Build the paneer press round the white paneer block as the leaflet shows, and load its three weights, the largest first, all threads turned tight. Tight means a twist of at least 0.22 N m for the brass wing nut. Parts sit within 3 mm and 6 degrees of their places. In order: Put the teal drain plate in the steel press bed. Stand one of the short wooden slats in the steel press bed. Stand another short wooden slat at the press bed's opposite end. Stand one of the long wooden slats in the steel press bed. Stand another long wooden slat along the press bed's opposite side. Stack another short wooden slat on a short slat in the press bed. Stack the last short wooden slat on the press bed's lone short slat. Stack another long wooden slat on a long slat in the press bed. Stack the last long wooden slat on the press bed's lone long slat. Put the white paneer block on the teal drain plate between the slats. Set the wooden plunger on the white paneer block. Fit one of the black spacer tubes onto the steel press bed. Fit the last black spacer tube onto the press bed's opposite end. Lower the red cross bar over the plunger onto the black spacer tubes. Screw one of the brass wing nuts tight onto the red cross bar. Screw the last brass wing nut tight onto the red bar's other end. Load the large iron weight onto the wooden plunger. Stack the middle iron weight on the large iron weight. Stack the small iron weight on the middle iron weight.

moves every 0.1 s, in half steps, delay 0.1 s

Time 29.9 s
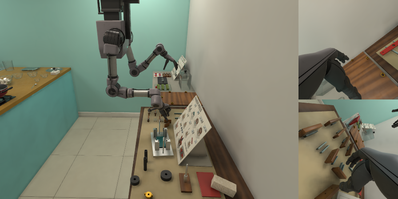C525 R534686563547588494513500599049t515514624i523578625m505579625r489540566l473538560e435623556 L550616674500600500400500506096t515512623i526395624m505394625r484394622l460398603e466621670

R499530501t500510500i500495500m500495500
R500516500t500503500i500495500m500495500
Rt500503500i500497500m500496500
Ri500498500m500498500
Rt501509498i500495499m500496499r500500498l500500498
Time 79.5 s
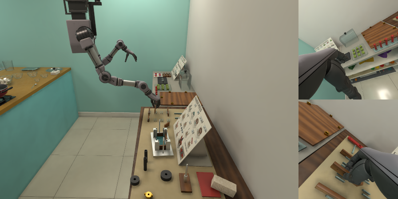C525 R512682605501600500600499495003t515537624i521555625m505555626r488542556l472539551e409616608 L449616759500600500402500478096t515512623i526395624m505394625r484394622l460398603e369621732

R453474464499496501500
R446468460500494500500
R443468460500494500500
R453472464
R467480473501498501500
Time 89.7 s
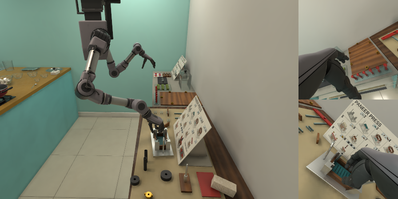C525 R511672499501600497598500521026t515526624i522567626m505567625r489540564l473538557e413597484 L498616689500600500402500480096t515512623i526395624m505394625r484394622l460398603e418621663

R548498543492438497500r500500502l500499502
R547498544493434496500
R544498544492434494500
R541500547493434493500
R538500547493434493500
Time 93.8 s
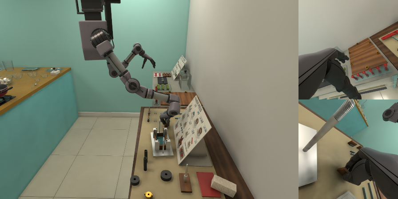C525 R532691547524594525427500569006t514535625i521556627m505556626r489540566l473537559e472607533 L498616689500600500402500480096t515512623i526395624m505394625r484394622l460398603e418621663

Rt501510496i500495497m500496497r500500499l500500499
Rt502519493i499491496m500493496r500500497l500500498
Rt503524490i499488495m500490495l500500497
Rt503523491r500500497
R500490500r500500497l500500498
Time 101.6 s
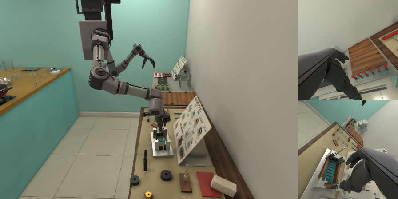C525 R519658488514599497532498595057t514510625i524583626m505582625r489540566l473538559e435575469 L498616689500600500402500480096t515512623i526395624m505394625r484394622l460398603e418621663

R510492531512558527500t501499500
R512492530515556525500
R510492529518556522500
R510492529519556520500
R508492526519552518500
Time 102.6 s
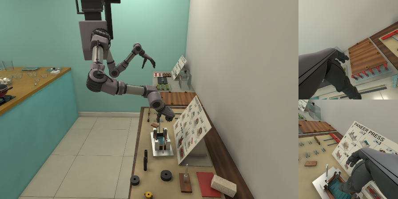C525 R522654501486596525592503540060t515509625i524584626m505584625r489540566l473538559e432577470 L498616689500600500402500480096t515512623i526395624m505394625r484394622l460398603e418621663

hold
hold
B501502498
B504508493
B508518486
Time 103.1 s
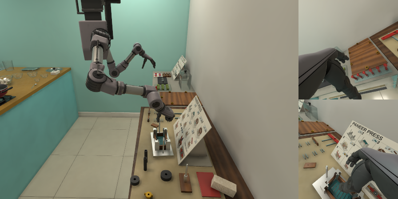C525 R522654501487596526593503537060t515509625i524584626m505584625r489540566l473538559e431578471 L499616689500600500402500481096t515512623i526395624m505394625r484394622l460398603e419621664

B512528477
B516537469
B520544463
B523550458
B526555454
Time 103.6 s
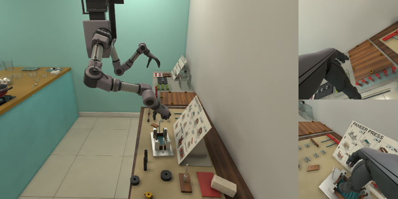C525 R515654510490596528596503526060t515509625i524584626m505584625r489540566l473538559e421577489 L514616699500600500400500492096t515512623i526395624m505394625r484394622l460398603e431621683

B529561449
B530564447
B531564445
B531564445
R501500501 B529561448
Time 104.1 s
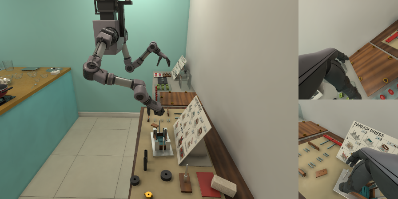C525 R507654525495596529600503507060t515509625i524584626m505584625r489540566l473538559e410577522 L542616711500600500401500511096t515512623i526395624m505394625r484394622l460398603e458621710

B528559450
B526555453
B522549459
B519542465
B516534471
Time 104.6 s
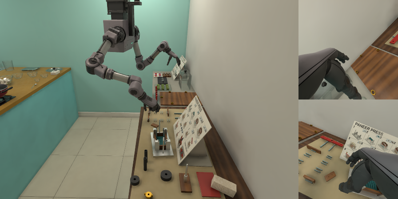C525 R501654538500596530600503491060t515509625i524584626m505584625r489540566l473538559e406577551 L566616716500600500404500527096t515512623i526395624m505394625r484394622l460398603e483620729

B512526478
B507517486
hold
hold
hold
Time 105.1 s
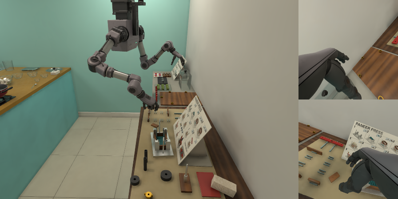C525 R500654542501596529599503487060t515509625i524584626m505584625r489540566l473538559e406578559 L573616716500600500405500531096t515512623i526395624m505394625r484394622l460398603e491621734

hold
hold
hold
R503514503504508499500
R507532507510518499500
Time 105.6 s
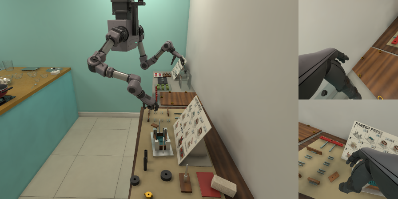C525 R501654542501596530599503486060t515509625i524584626m505584625r489540566l473538559e406578559 L573616716500600500405500531096t515512623i526395624m505394625r484394622l460398603e490621733

R511554512516530499500
R514570515519538496500
R516584520521546494500
R515588522523548492500
R513584520522546491500
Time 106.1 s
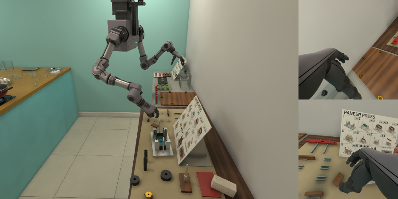C525 R505673547519588544588505453060t515509625i524584626m505584625r489540566l473538559e409598575 L573616716500600500405500531096t515512623i526395624m505394625r484394622l460398603e490621733

R514576517517542489500
R511560515513534491500
R507540510509524492500
R503518503
R500508500500504500500
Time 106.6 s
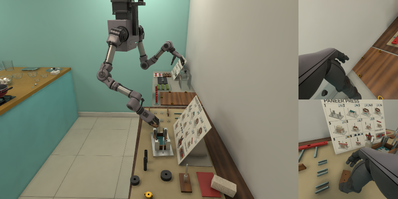C525 R508686550536581546574506433060t515509625i524584626m505584625r489540566l473538559e413607585 L573616716500600500405500531096t515512623i526395624m505394625r484394622l460398603e490621733

hold
hold
hold
Rt499498500i500503500m500495499
Rt500492501i501510501m500479490
Rt500484500i501513501m500466472
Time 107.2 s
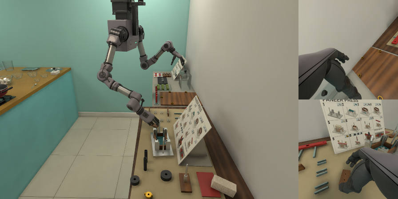C525 R508686550536581546573506432061t515506625i524589626m505576622r489540566l473538559e414608586 L573616716500600500405500531096t515512623i526395624m505394625r484394622l460398603e490621734

Rt500482498i501516498m500468457
Rm500482466
hold
Ri500502500m500498493
Rm500500495
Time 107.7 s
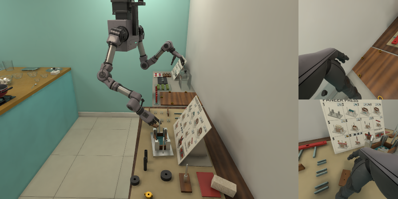C525 R508686550536581546573506432071t515488623i526605624m505543578r489540566l473538559e414608586 L573616716500600500405500531096t515512623i526395624m505394625r484394622l460398603e490621734

hold
hold
Rt500507502i500498501
Rt500510501i499495501
Rt500512501i499492501
Rt500510500i499491500
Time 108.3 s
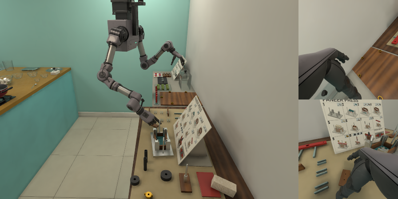C525 R508686550536581546573506432061t515496625i525600626m505544575r489540566l473538559e414608586 L573616716500600500405500531096t515512623i526395624m505394625r484394622l460398603e490621734

Rt500504500i499491500
Rt500503500i499496500
Ri499496500
Rt500506500i500497500m500500499
Rt500501500i500500499
Rt500501500i500499500
Rt500498500
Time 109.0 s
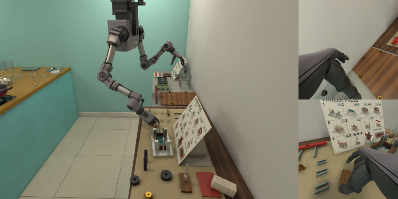C525 R508686550536581546573506432046t515505624i524589626m505544574r489540566l473538559e414608586 L573616716500600500405500531096t515512623i526395624m505394625r484394622l460398603e490621734

Rm500500501
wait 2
R501514499
R501528499501500499500
R501532499
R500530497
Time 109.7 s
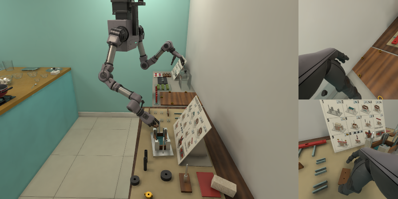C525 R508690550537581546573506432046t515505624i524588626m505544575r489540566l473538559e416609586 L573616716500600500405500531096t515512623i526395624m505394625r484394622l460398603e490621733

R499528499
R500524500
R500514500
hold
hold
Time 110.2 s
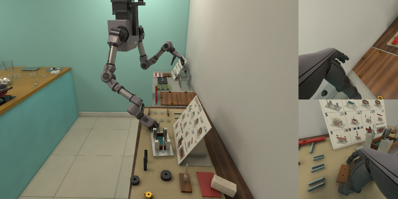C525 R508695549537581547573506432047t515504624i524588626m505544575r489540566l473538559e421610587 L573616716500600500405500531096t515512623i526395624m505394625r484394622l460398603e490621733

hold
hold
R500502500
hold
R500502500
Rt499501500
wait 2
Rt499503500i500497500
Rt499506500i499494500
Rt499510500i499490500
Rt499512500i499489500
Rt499511500i499495500
Rt499509500i500495500
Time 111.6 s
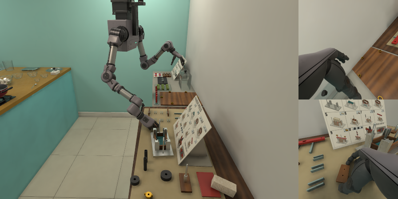C525 R508695549537580547573506432037t516509625i523579626m505544575r489540566l473538559e421610587 L573616716500600500405500531096t515512623i526395624m505394625r484394622l460398603e490621734

R500504500t499504500i499494499m500500499r500500499
Rt499510499i499487498m500500497r500500497l500500498
Rt500517498i499483496
Ri499485497m500500497r500500497l500500498
Rt500521498i499484497m500500497r500500497l500500498
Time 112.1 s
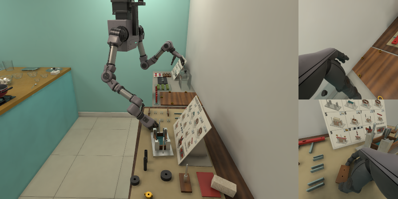C525 R508695549536580547573506432035t516509624i523575625m505544572r489540563l473538557e421610587 L573616716500600500405500531096t515512623i526395624m505394625r484394622l460398603e490621734

Rt499519498m500500497l500500498
Ri499485497m500500497r500500497l500500498
Rm500500497l500500498
Rm500500497r500501497l500501498
hold
Rm500500497r500501498l500501498
hold
R499492501m500501498r500501498l500501498
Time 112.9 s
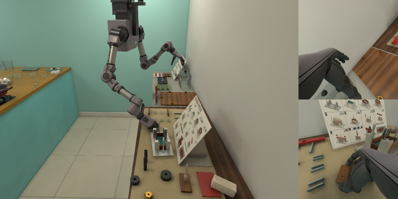C525 R508695549537580547573506432035t516509624i523575625m505544565r488542557l472539553e421610587 L573616716500600500405500531096t515512623i526395624m505394625r484394622l460398603e490621734

R499476501
R500458500496500501500t502520498m500501499r500501499
R501446499491500505500
R503454503483500514500
R504472504469500523500
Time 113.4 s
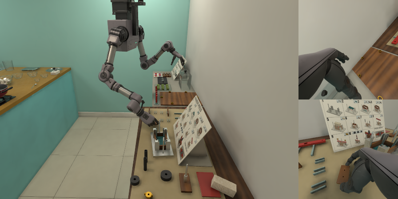C525 R508687549534584543573505432035t513510624i523575625m505545563r488543555l472540551e414609588 L573616716500600500405500531096t515512623i526395624m505394625r484394622l460398603e490621734

R507486507461500528500
R508490506455500534500t505519498i499484497
R507492504451500538500
R508492506449502539500
R508496506449502539500
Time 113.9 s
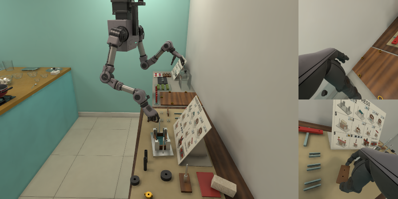C525 R508683549510599512572501431035t515511624i523576625m505545563r488543555l472540551e417615599 L573616716500600500405500531096t515512623i526395624m505394625r484394622l460398603e490621733

R507498504449500539500
R507498504448500541500
R505498506448500541500
R507500507449500539500
R505502506449500539500
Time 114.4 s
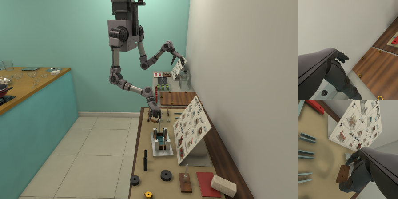C525 R508682548477591467572494431035t515511624i523576625m505545563r488543555l472540551e431622616 L573616716500600500405500531096t515512623i526395624m505394625r484394622l460398603e490621733

R507506504452500537500
R506520503459500533500
R503532500468500524500
R501538501483498514500
R500534500
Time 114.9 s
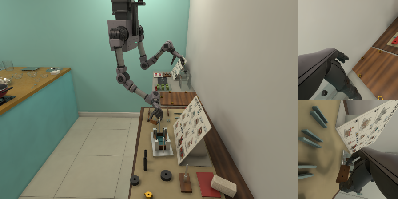C525 R509684548453562437574489434035t515511624i523576625m505545563r488543555l472540551e445622622 L573616716500600500405500531096t515512623i526395624m505394625r484394622l460398603e490621733

R499520499
hold
hold
R501502501499502501500
R504504502496504504500
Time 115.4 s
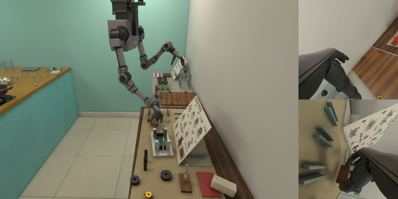C525 R509688548452559435575489435035t515511624i523576625m505545563r488543555l472540551e448621621 L573616716500600500405500531096t515512623i526395624m505394625r484394622l460398603e490621734

R506504503496504504500
R504504502496504504500
R501506501494504505500
R504506502494502505500
R506504503496502504500
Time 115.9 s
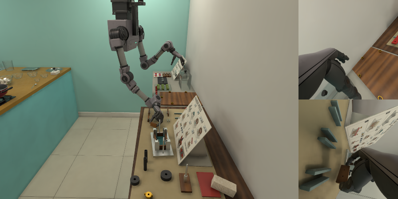C525 R509690548447554434573489433035t515511624i523576625m505545563r488543555l472540551e454620620 L573616716500600500405500531096t515512623i526395624m505394625r484394622l460398603e490621733

R503504503496504504500
R503508503
R501510501499502501500
R500506500
hold
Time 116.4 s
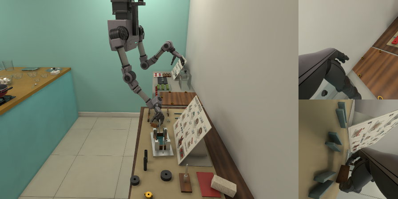C525 R510691549445550434572489432035t515510624i523576625m505545563r488543555l472540551e459619619 L573616716500600500405500531096t515512623i526395624m505394625r484394622l460398603e490621733

hold
Rt502510500i499492499
Rt501500500i500499500
Rt500499500i500501500
hold
Rt500499500i500501500
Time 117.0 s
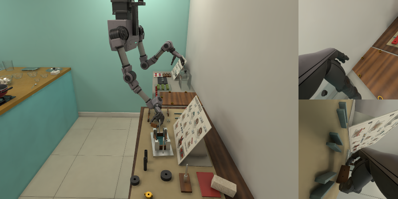C525 R510691549445551434572489432037t515509624i523577626m505545563r488543555l472540551e459619619 L573616716500600500405500531096t515512623i526395624m505394625r484394622l460398603e490621734

Ri500501500
Rt500495500i500505500m500500501
Rt500493500i501510500m500499505r500498505l500499504
Rt500495500m500498507r500497506
Rt500499500m500498508r500497507l500499505
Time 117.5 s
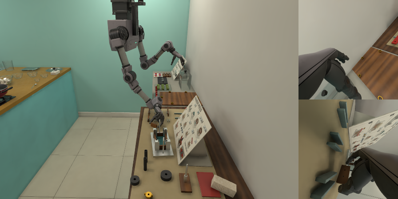C525 R510691549445551434572489432048t515502625i524587626m505544567r488541560l473539554e459619619 L573616716500600500405500531096t515512623i526395624m505394625r484394622l460398603e490621734

Rt500502500m500500506r500499506l500499504
Rl500499504
Rm500501502
hold
Rm500500501r500500501
hold
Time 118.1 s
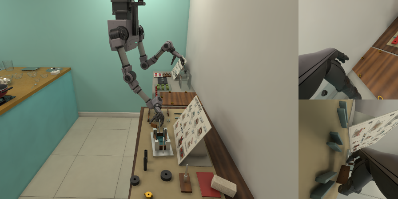C525 R510691549445551434572489432047t515504624i524588626m505544574r489540566l473538559e459619619 L573616716500600500405500531096t515512623i526395624m505394625r484394622l460398603e490621734

hold
R500488500
R500474500
R500462500
R500456500
R500460500499500501500
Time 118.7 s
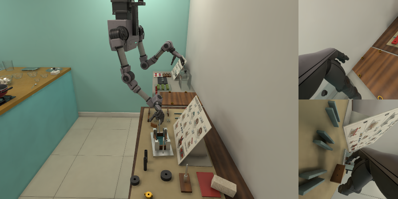C525 R510684549445551434572489431047t515504624i524588626m505544574r489540566l473538559e453621621 L573616716500600500405500531096t515512623i526395624m505394625r484394622l460398603e490621734

R500470500
R500482500
hold
hold
hold
hold
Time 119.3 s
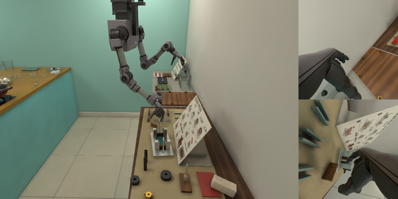C525 R510680549444550434572489432047t515504624i524588626m505544574r489540566l473538559e451621622 L573616716500600500405500531096t515512623i526395624m505394625r484394622l460398603e490621734

hold
Ri500501500m500500501
Rt500496500i501506500m500501511
Rt500490500i501510501m500513534
Rt500486499i501514499m500543547
Rt500488498i501508499m500557536
Ri501506499m500547515
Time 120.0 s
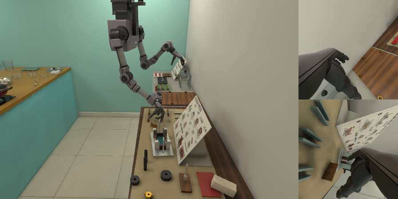C525 R510680549444550434572489432086t515491624i526602625m505582624r489540566l473538559e451621622 L573616716500600500405500531096t515512623i526395624m505394625r484394622l460398603e490621734

Rm500525501
hold
hold
hold
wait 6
R499500501501498499500t501502501i500499500m500499500
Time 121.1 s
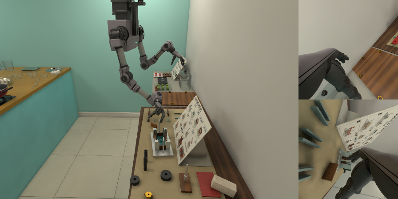C525 R510680549444550434572489432096t515488623i526604625m505606625r489540566l473538559e451621622 L573616716500600500405500531096t515512623i526395624m505394625r484394622l460398603e490621734

R494500508506492495500t500510501i500496500m500495500
R488500519512484492500t500513501i499494500m500492500
R479500533522472488500t500513501i499494499m500490500
R473498544529464484500t500511500i499494498m500490500
R469496548535460484500t500511500i499493499m500489500
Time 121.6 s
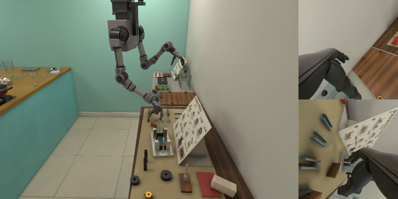C525 R507681554458562433581491442078t515502624i525594626m505597625r489540566l473538559e440623626 L573616716500600500405500531096t515512623i526395624m505394625r484394622l460398603e490621734

R470496550539456486500t500511500i499492500m500489500
R471496551541454489500t500511500i499491500m500489500
R470496550541456492500t500511500i499490500m500490500
R472496546540458493500t500509500i499489500m500489500
R477498540535464497500t500509500i499489500m500489500
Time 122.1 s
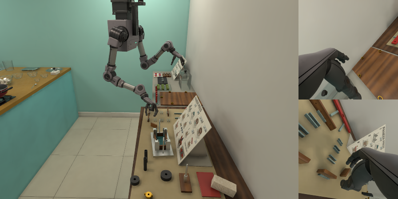C525 R500680569492587452598497479043t515520624i523578625m505578625r489540566l473538559e410619630 L573616716500600500405500531096t515512623i526395624m505394625r484394622l460398603e490620734

R483500532528472501500t500502500i499489500m500490500
R489502524521480502500t500502500i500495500m500496500
R494502511513488502500t500499500i500500499m500501500
Rt500505499i500499499m500499499r500500499
Rt500501500i500499500m500499500r500501500
